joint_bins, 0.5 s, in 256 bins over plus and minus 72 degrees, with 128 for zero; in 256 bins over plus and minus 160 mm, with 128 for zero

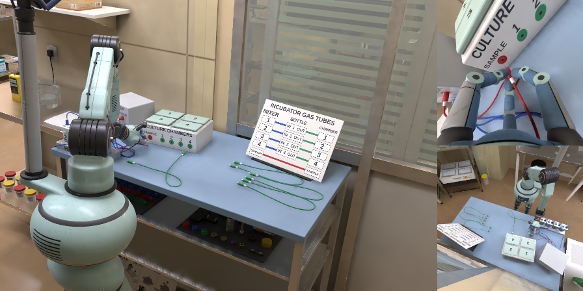R joints -33 46 124 -143 56 -21, 526 217 44, 86 0 -51, -50 -24 -83, 7, tips 0 -12 144, 10 4 145, -11 4 145. Torso joints 314. Base. Camera -963 -969 897, 80 43 -42, 49 -87 5

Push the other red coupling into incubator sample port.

130 129 124 127 126 127 14 128 128 128 128 128 128 128 128 128 128 128 128 128
